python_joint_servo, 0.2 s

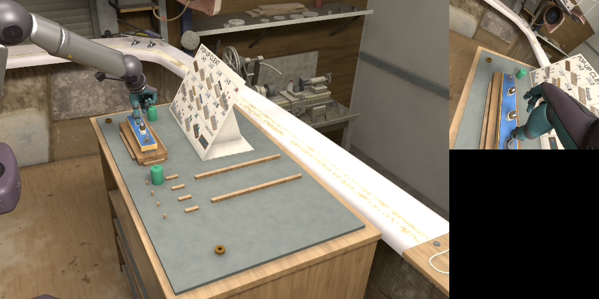R joints 21 31 34 97 22 36 -70, 556 144 147, 0 0 -100, 50 87 0, 55, tips 15 4 126, 17 91 128, 5 57 110, -10 40 66, -21 39 59. Torso joints 705. Base. Camera 266 -1140 792, 36 77 -52, 91 -42 0
arm.servo_j([0.363, 0.547, 0.592, 1.685, 0.380, 0.620, -1.218])
arm.gripper.move(0.055)
arm.move_thumb(0.015, 0.004, 0.126)
arm.move_index(0.017, 0.091, 0.128)
arm.move_middle(0.005, 0.057, 0.110)
arm.move_ring(-0.010, 0.040, 0.066)
arm.move_little(-0.021, 0.039, 0.059)
torso.move(0.705)
base.move(0.000, 0.000, 0.000)

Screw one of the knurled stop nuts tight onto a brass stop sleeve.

arm.gripper.move(0.096)
arm.move_thumb(0.015, -0.012, 0.123)
arm.move_index(0.022, 0.105, 0.125)
arm.move_middle(0.006, 0.103, 0.126)
